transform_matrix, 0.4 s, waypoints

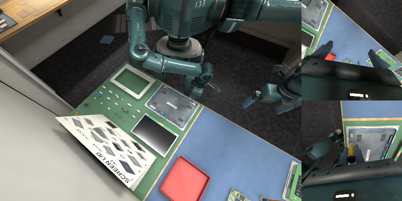R 312 143 99, 0 -1 -100, 98 -20 1, 19. L 436 368 292, 0 0 -100, 0 100 0, 110. Base. Camera 755 20 802, -45 -15 -88, -23 97 -4
right matrix: 0.195 0.981 0.005 0.312 0.981 -0.195 -0.006 0.143 -0.005 0.006 -1.000 0.099; gripper: 0.019
left matrix: -1.000 -0.001 -0.001 0.436 -0.001 1.000 0.000 0.368 0.001 0.000 -1.000 0.292; gripper: 0.110
base: 0.000 0.000 0.000

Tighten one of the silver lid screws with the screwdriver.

right matrix: 0.827 0.563 0.003 0.310 0.563 -0.827 0.000 0.143 0.003 0.002 -1.000 0.096; gripper: 0.000
